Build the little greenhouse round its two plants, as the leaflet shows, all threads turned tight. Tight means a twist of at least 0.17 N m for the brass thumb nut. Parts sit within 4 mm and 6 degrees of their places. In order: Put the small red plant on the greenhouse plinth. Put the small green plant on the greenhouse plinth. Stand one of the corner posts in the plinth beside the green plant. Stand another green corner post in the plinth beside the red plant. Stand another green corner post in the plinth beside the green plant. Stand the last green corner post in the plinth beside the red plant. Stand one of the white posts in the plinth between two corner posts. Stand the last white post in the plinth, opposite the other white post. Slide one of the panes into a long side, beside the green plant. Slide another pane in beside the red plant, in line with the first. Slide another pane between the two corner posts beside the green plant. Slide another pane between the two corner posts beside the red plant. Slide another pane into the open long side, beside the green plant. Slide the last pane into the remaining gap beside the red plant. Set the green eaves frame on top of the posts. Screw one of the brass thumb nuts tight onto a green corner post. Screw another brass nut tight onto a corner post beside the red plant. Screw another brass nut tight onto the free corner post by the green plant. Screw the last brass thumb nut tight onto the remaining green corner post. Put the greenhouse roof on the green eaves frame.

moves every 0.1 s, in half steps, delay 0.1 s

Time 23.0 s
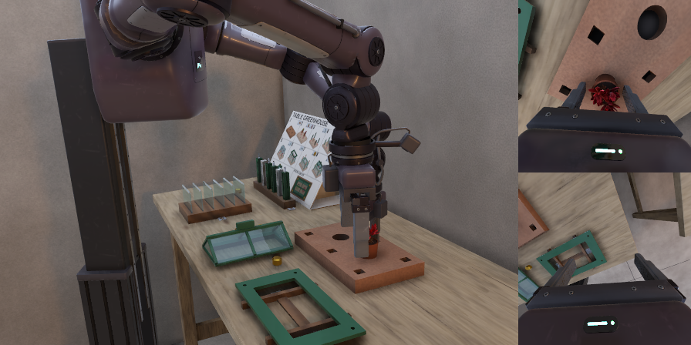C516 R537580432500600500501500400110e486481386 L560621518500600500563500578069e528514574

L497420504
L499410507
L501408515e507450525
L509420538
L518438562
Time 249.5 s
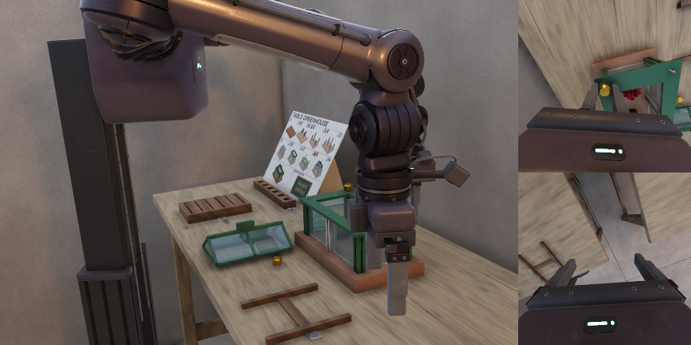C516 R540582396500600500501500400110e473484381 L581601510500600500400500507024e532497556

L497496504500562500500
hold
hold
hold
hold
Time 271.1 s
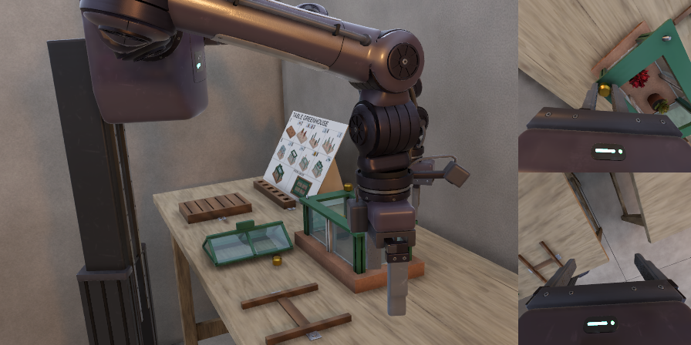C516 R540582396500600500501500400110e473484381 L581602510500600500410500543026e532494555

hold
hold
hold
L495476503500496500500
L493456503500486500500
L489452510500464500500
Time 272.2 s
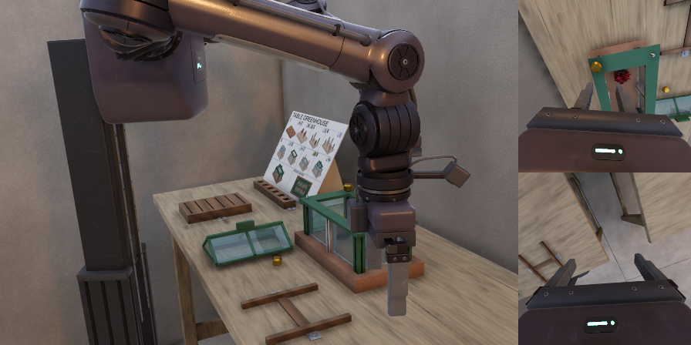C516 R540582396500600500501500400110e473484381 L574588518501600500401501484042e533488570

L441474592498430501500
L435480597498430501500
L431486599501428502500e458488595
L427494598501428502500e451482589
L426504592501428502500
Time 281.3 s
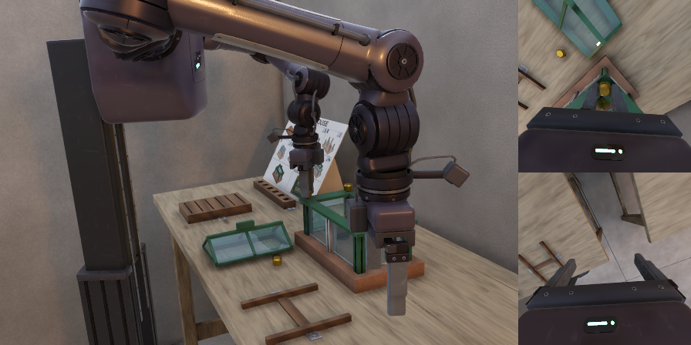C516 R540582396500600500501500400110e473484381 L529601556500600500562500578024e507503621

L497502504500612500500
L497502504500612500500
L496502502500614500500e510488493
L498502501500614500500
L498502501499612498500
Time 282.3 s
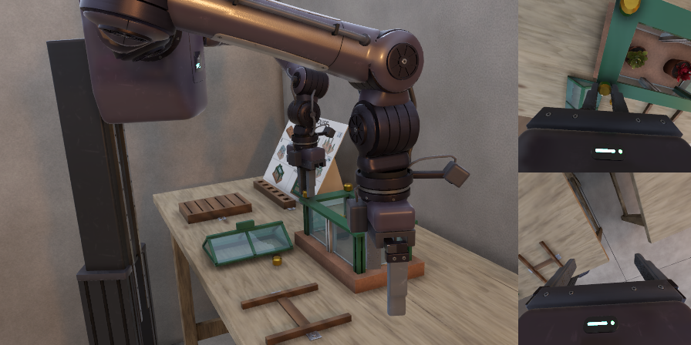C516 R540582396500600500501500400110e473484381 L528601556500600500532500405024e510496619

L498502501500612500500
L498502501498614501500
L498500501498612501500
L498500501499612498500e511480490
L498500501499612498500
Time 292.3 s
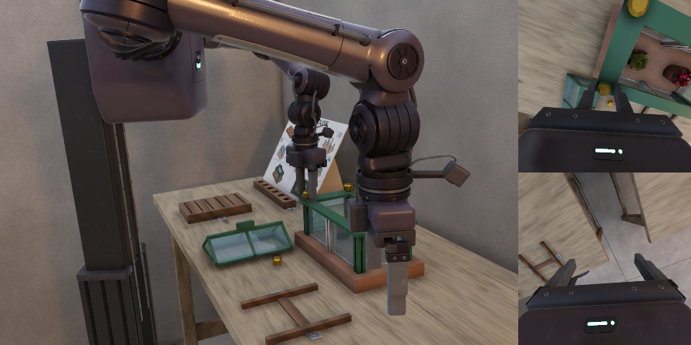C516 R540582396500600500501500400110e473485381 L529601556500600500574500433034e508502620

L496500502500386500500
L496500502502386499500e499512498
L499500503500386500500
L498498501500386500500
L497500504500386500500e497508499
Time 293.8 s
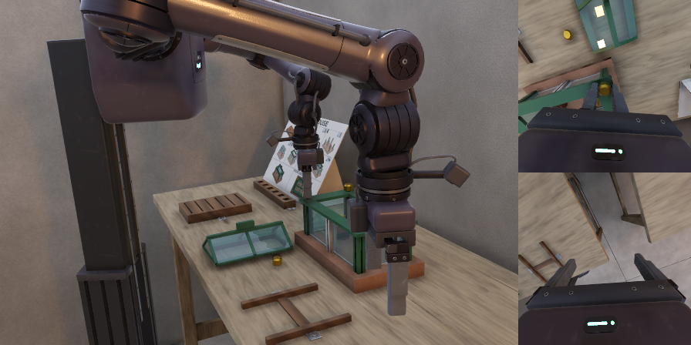C516 R540582396500600500501500400110e473485381 L529601556499600500503500600024e504508622

hold
L498500501499548498500
L498500501500598500500
L496500502500612500500
L496500502500614500500e509488496
L496500502500614500500
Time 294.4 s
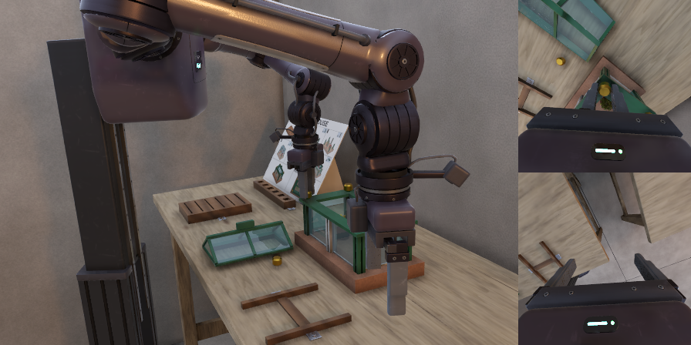C516 R540582396500600500501500400110e473485381 L529601556500600500566500575024e505507621

L498500501500614500500
L499500503500616500500e511486495
L499500503500616500500
L499500503500614500500
L498500501500614500500
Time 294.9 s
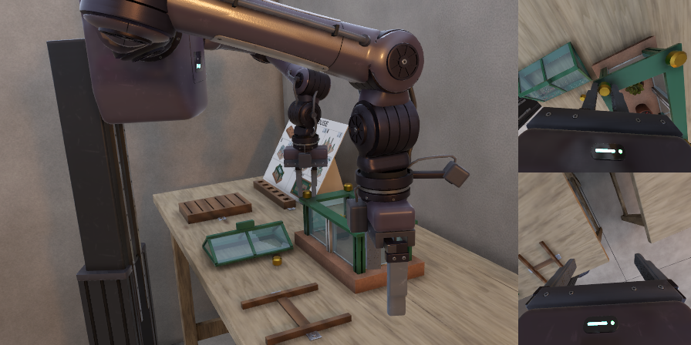C516 R540582396500600500501500400110e473485381 L529601556499600501593501464024e507503620

L498500501499614498500e507486497
L498500501499614498500
L498500501500614500500
L498500501500614500500e510486493
L498500501498614501500
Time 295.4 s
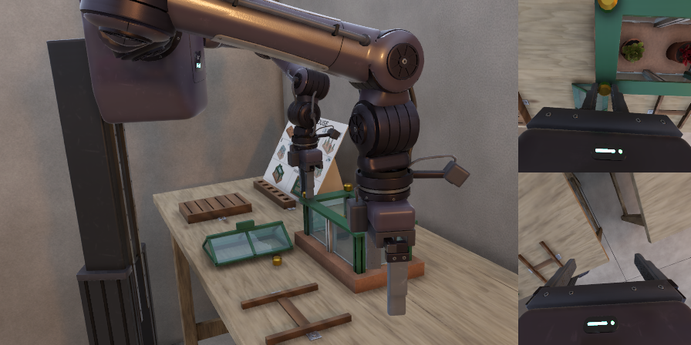C516 R540582396500600500501500400110e473485381 L529601556500600501510501401024e509499619

L498500501498614501500
L498500501500614500500
L498500501500614500500e511480495
L498500501500616500500
L498500501500616500500
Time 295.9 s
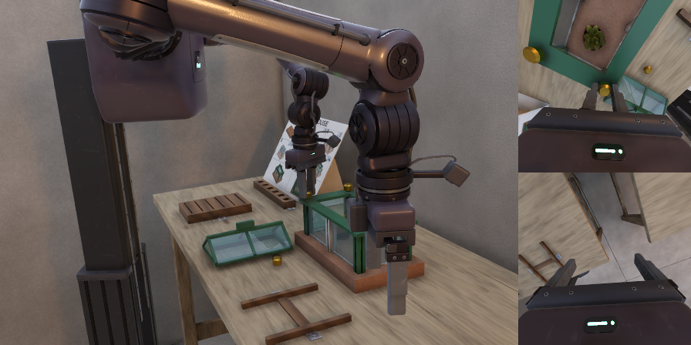C516 R540582396500600500501500400110e473484381 L529601556500600500416500446024e511495618

L498500501500614500500
L498500501500614500500e511484490
L498500501498614501500
L496498502498606501510
L496498502499566498500
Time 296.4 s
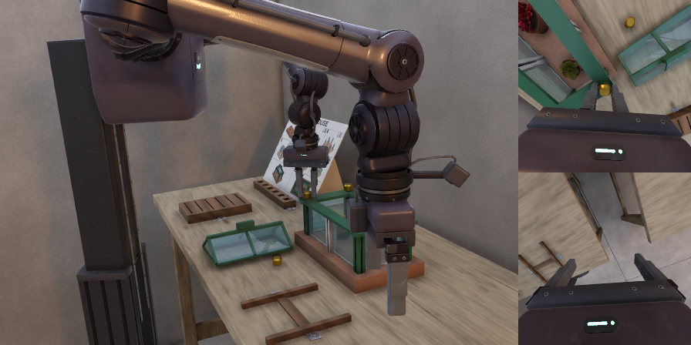C516 R540582396500600500501500400110e473485381 L529601556500600500412500548024e513491616

L498498501499522498500
hold
L498498501500500500500
L497500504
hold
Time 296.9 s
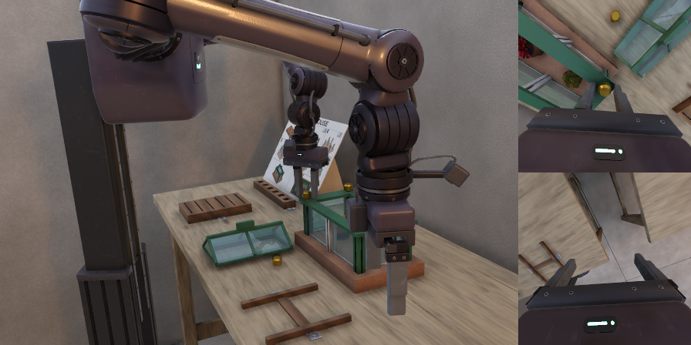C516 R540582396500600500501500400110e473485381 L529601556500600500418500557034e513490616

hold
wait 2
L498500501500450500500e503502501
L498498501500402500500
L499498503500388500500
L497500504500386500500
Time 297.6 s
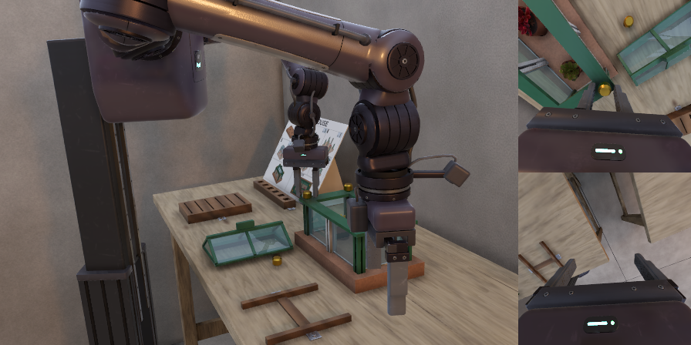C516 R540582396500600500501500400110e473484381 L529601556500600500401500512034e512493617

L496500502500386500500e495516504
L498500501500386500500
L498498501500386500500
L498498501500386500500
L496500502500386500500e496512502
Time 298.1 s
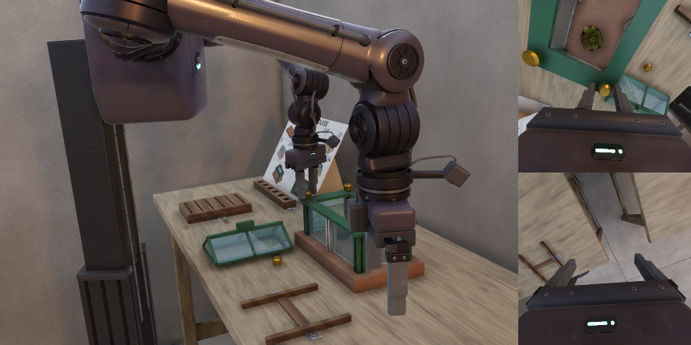C516 R540582396500600500501500400110e473485381 L529601556500600500435500424034e510497619

L497500504500384500500
L499500503500384500500
L498500501502386499500
L498498501502386499500e500508500
L498498501500386500500
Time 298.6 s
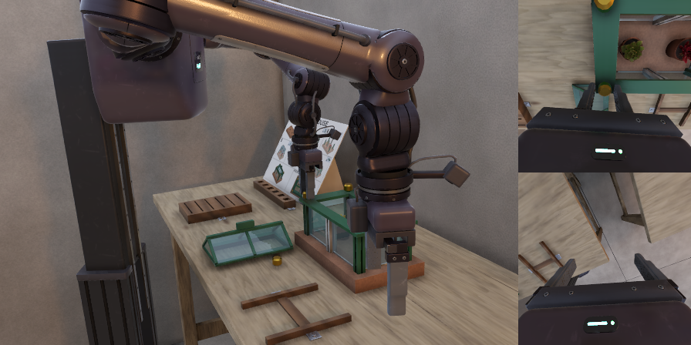C516 R540582396500600500501500400110e473485381 L529601556500600500539500408034e508501620

L498500501500386500500
L497500504500386500500
L497500504500386500500e496508502
L496500502500386500500
L498500501500384500500
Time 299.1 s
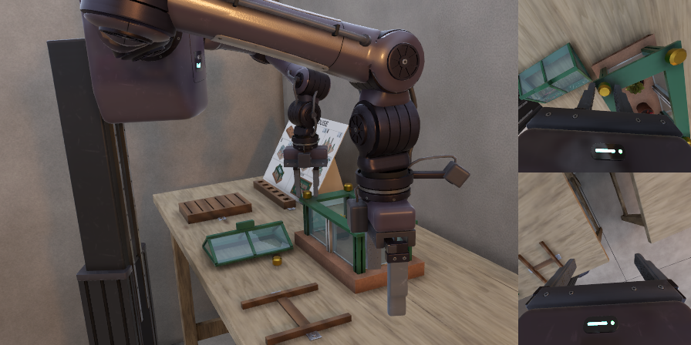C516 R540582396500600500501500400110e473485381 L529601556500600500600500493034e506504621

L499500503500384500500
L499498503500386500500e497510499
L498498501500386500500
L498498501500386500500
L496500502500394500486
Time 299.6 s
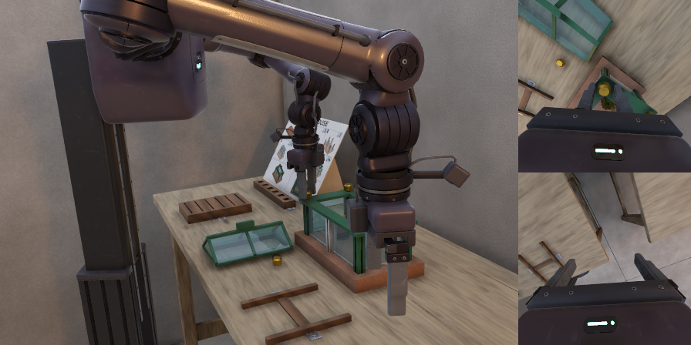C516 R540582396500600500501500400110e473485381 L529601556500600500542500591034e504508622

L496500502500434500500e501502497
hold
hold
L498500501500500500500
hold
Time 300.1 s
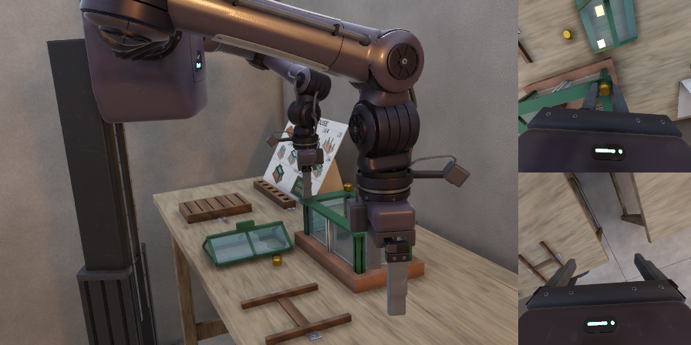C516 R540582396500600500501500400110e473485381 L529601556500600500503500600024e504508622

hold
hold
L498500501500550500500
L498500501500598500500
L498500501500612500500
L498500501499614498500e508486498
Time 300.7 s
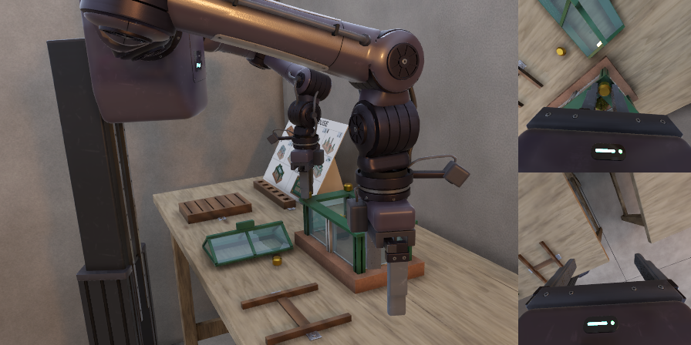C516 R540582396500600500501500400110e473485381 L529601556500600500558500582024e505507621

L498500501499614498500
L496500502500614500500
L496500502500614500500
L496500502500616500500e509486496
L498500501500616500500
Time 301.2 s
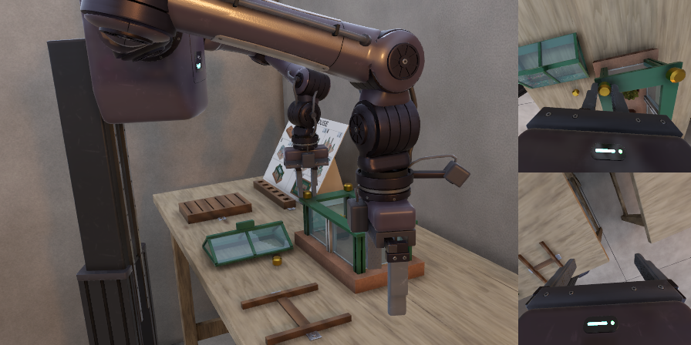C516 R540582396500600500501500400110e473485381 L529601556500600500599500486024e506504621

L498500501500614500500
L499500503500614500500
L499500503500614500500e510482498
L498500501499614498500
L498500501499614498500
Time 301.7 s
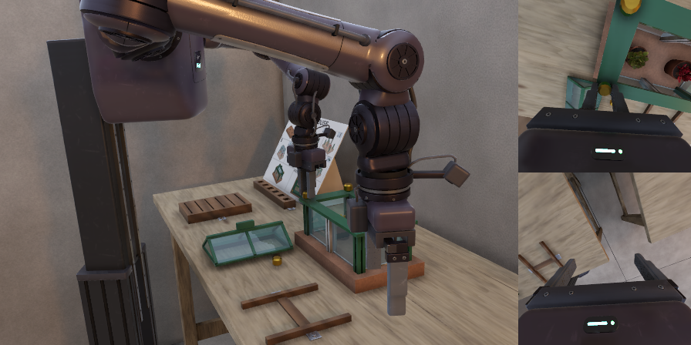C516 R540582396500600500501500400110e473485381 L529601556500600500532500405024e509500620

L498500501500614500500
L498500501500614500500e511482495
L498500501500616500500
L498500501500616500500
L498500501500614500500
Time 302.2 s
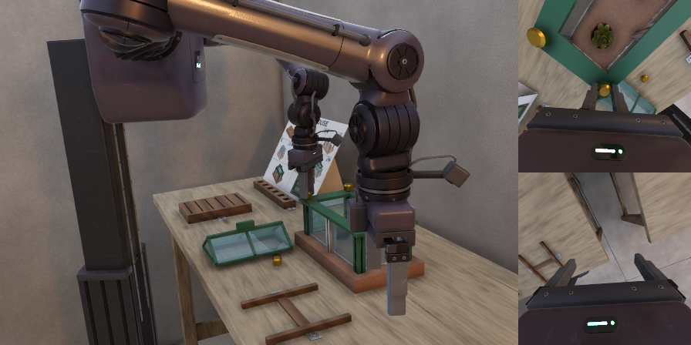C516 R540582396500600500501500400110e473485381 L529601556500600500430500429024e511496618

L498500501498614501500e510480493
L496500502498614501500
L496500502500614500500
L496500502500614500500
L498500501500606500510
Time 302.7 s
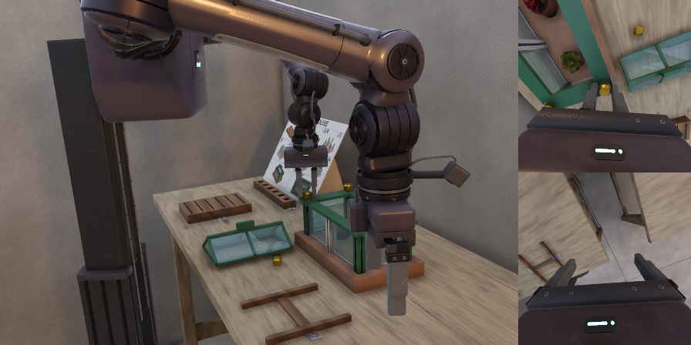C516 R540582396500600500501500400110e473484381 L529601556500600500405500530024e513492617

L498500501500566500500
hold
hold
L499500503499500498500
hold
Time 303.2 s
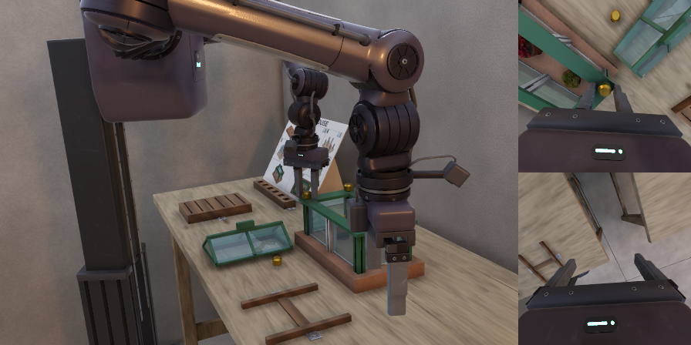C516 R540582396500600500501500400110e473484381 L529602556500600500417500556034e513491616

hold
L496498502
hold
hold
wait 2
L499500503500452500500e504500498
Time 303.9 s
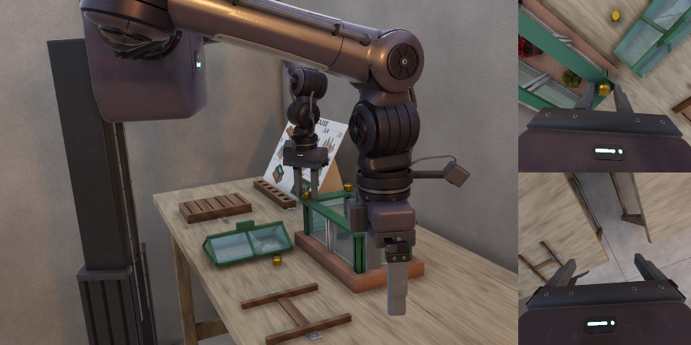C516 R540582396500600500501500400110e473484381 L528601556500600500417500556034e513491616

L499500503500402500500
L498498501498388501500
L496498502498386501500
L497500504500386500500
L499500503500386500500
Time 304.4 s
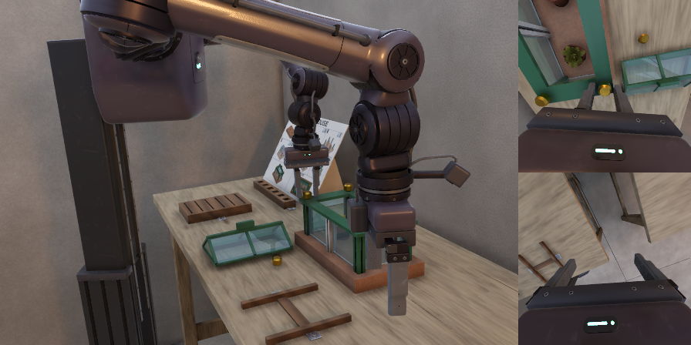C516 R540582396500600500501500400110e473485381 L528601556500600500405500469034e511495618

L498500501500386500500e498510501
L498500501500386500500
L498500501500386500500
L496500502500386500500
L496498502500384500500
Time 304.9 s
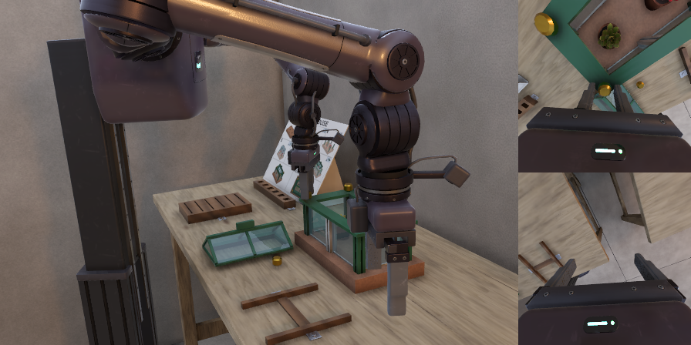C516 R540582396500600500501500400110e473485381 L529602556500600500474500403034e509498620

L497498504500384500500e497510499
L499500503500386500500
L498500501500386500500
L498500501502386499500
L499500503502386499500
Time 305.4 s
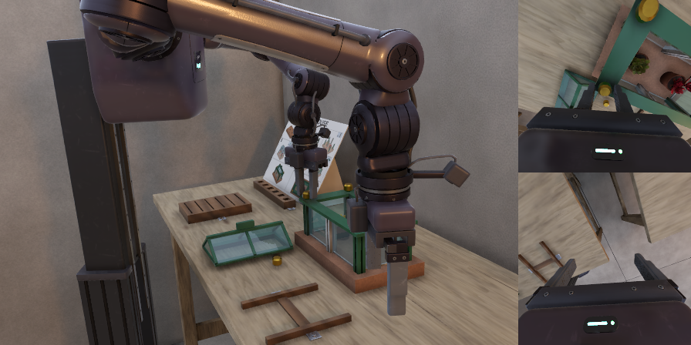C516 R540582396500600500501500400110e473485381 L528601556500600500581500442034e507503621

L498500501500386500500e499510498
L498498501500386500500
L498498501500386500500
L497500504500386500500e496510502
L497500504500386500500
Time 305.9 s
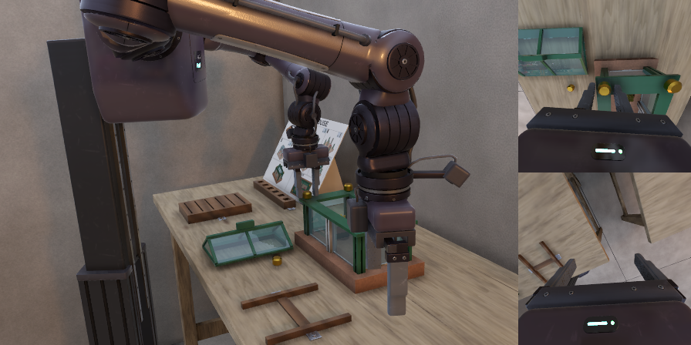C516 R540582396500600500501500400110e473485381 L529602556500600501589500546034e506506621

L498498501500386500500
L496500502500384500500
L496500502499392498466e497506499
L498498501500434500500
L498498501
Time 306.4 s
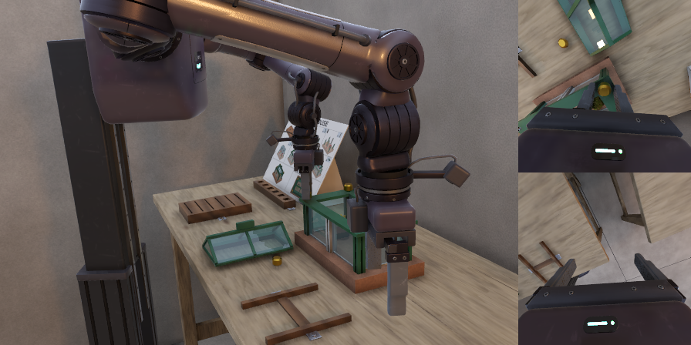C516 R540582396500600500501500400110e473485381 L528602556500600500507500600034e504508621

hold
hold
hold
hold
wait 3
L499500503499546498500
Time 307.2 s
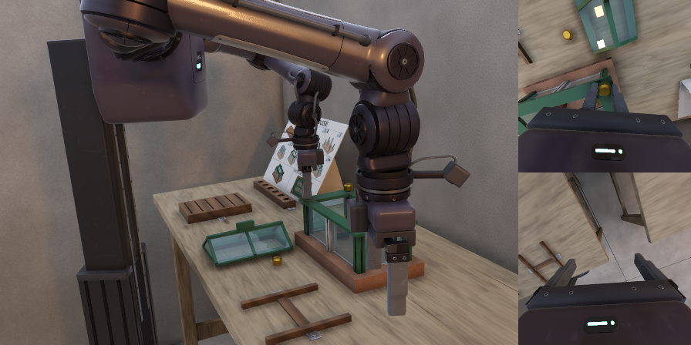C516 R540582396500600500501500400110e473485381 L529601556499600500503500600024e504508621

L499500503499592498500
L498500501500606500500
L498500501500608500500e511488495
L498500501500608500500
L498500501500608500500
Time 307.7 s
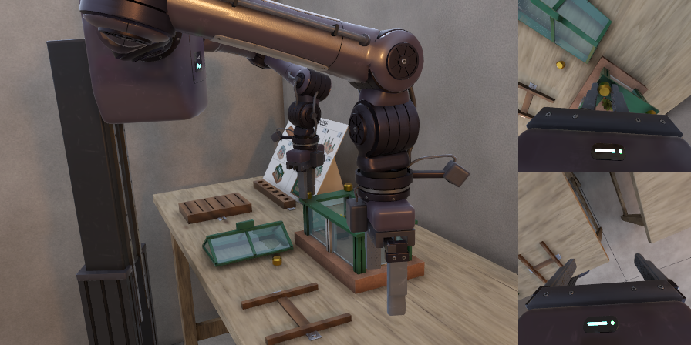C516 R540582396500600500501500400110e473485381 L529601556500600500571500570024e505506621

L498500501499608498500
L498500501499608498500e507486497
L498500501499608498500
L499500503500610500500
L498500501500610500500
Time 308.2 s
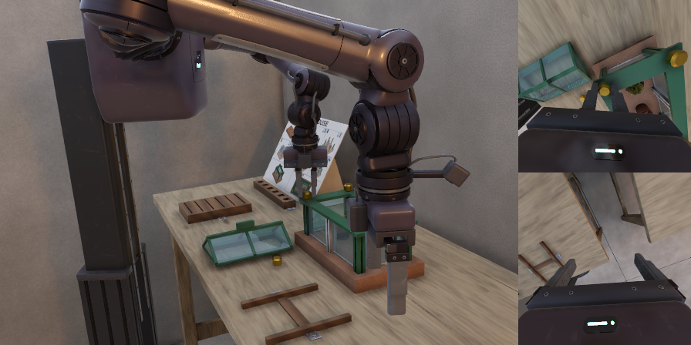C516 R540582396500600500501500400110e473485381 L529602556500600500593500464024e507503621

L498500501499608498500e507486497
L498500501499608498500
L498500501499608498500
L498500501499608498500
L498500501498608501500e510484493
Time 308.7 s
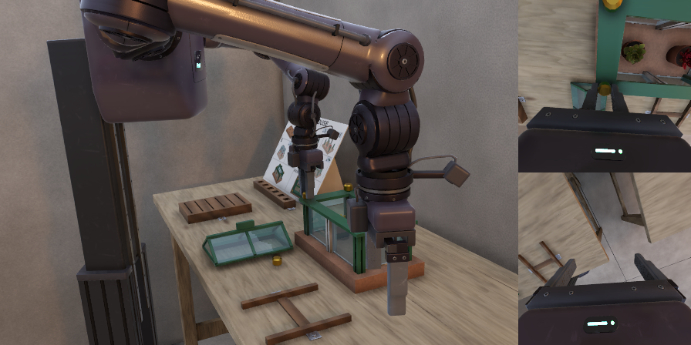C516 R540582396500600500501500400110e473485381 L529602556500600500516500401024e509500620

L498500501498608501500
L498500501500608500500
L498500501500608500500
L498500501500610500500e512482492
L498500501500610500500
